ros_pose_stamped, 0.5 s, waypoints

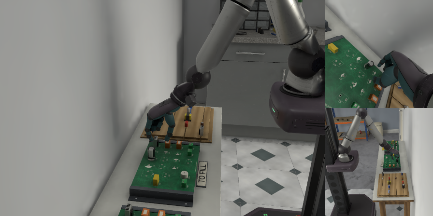R 519 176 74, 4 -1 -100, 98 18 4, 21, tips 15 22 124, 15 72 125, 6 44 73, -10 40 65, -21 39 59. Base. Camera 347 1111 586, 15 -91 -39, -99 -17 -1
pose: {position: {x: 0.5186, y: 0.1764, z: 0.0737}, orientation: {x: 0.641, y: 0.768, z: 0.009, w: 0.019}}
gripper: {position: 0.0212}
thumb: {thumb_x: 0.0147, thumb_y: 0.0217, thumb_z: 0.1240}
index: {index_x: 0.0148, index_y: 0.0716, index_z: 0.1251}
middle: {middle_x: 0.0065, middle_y: 0.0442, middle_z: 0.0730}
ring: {ring_x: -0.0098, ring_y: 0.0404, ring_z: 0.0646}
little: {little_x: -0.0214, little_y: 0.0391, little_z: 0.0595}
base: {forward: 0.0000, left: 0.0000, turn_left: 0.000}

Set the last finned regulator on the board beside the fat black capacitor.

pose: {position: {x: 0.4564, y: 0.0892, z: 0.0788}, orientation: {x: 0.357, y: 0.934, z: 0.019, w: 0.009}}
gripper: {position: 0.0217}
thumb: {thumb_x: 0.0148, thumb_y: 0.0212, thumb_z: 0.1240}
index: {index_x: 0.0147, index_y: 0.0718, index_z: 0.1250}
middle: {middle_x: 0.0065, middle_y: 0.0432, middle_z: 0.0740}
ring: {ring_x: -0.0099, ring_y: 0.0403, ring_z: 0.0661}
little: {little_x: -0.0207, little_y: 0.0388, little_z: 0.0598}
base: {forward: -0.0001, left: 0.0000, turn_left: 0.000}
